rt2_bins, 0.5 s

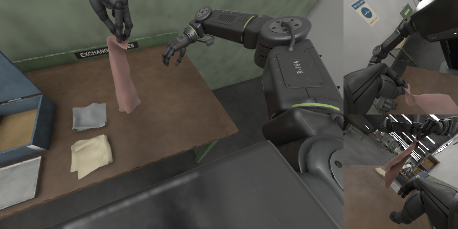R 577 -190 182, -6 37 -93, -15 91 37, 41, tips 13 13 104, 20 66 105, 5 66 105, -8 34 55, -18 33 50. L 462 -16 380, 1 0 -100, 52 86 1, 0, tips 8 -36 104, 20 -39 105, 6 -43 106, -9 -36 47, -18 -35 43. Base. Head -20 58. Camera 119 -25 545, 49 -18 -85, -34 -94 0

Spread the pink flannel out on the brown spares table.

0 128 128 128 128 128 128 127 128 128 128 128 128 128 128 128 128 128 128 128 128 128 128 128 128 128 128 128 128 255 128 128 128 128 128 128 128 128 128 128 128 128 128 128 128 128 128 128 128 128
